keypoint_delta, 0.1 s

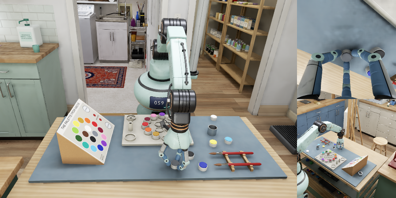R 113 559 592, 0 100 -1, 100 0 5, 30, tips 0 -23 146, 20 12 146, -20 11 146. Base. Camera 591, 1 45 89, 100 -3 0

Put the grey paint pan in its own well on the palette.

R500500500507500500493499499t500505500i497498500m504498500 B500500500
